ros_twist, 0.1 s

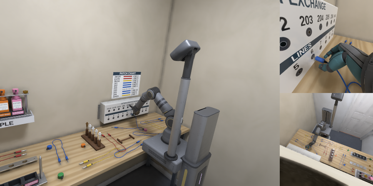R 617 -110 103, 64 2 -77, 3 -100 0, 14, tips 13 21 104, 13 59 106, 5 36 62. Base. Camera -522 953 777, 69 -67 -26, -67 -73 11

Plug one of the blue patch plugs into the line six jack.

twist: {linear: {x: -0.007, y: 0.006, z: -0.001}, angular: {x: 0.01, y: -0.09, z: 0.03}}
gripper: {position: 0.015}
thumb: {thumb_x: 0.000, thumb_y: 0.000, thumb_z: 0.000}
index: {index_x: 0.000, index_y: 0.000, index_z: 0.000}
middle: {middle_x: 0.000, middle_y: 0.000, middle_z: 0.000}
cmd_vel: {linear: {x: 0.000, y: 0.000}, angular: {z: 0.00}}
